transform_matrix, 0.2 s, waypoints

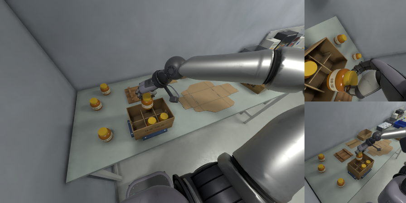R 438 -102 1010, 29 -9 -95, 29 96 0, 33, tips 11 17 104, 20 63 105, 4 63 105, -8 36 46. Base. Camera 124 -26 1354, 62 -20 -76, -31 -95 0
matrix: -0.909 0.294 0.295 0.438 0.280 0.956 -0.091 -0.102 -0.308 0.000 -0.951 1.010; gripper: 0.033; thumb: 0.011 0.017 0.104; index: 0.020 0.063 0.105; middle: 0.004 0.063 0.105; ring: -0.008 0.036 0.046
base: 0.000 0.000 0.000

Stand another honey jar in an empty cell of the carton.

matrix: -0.915 0.294 0.275 0.439 0.284 0.956 -0.075 -0.102 -0.285 0.009 -0.958 0.971; gripper: 0.019; thumb: 0.014 0.047 0.094; index: 0.018 0.046 0.101; middle: 0.004 0.046 0.099
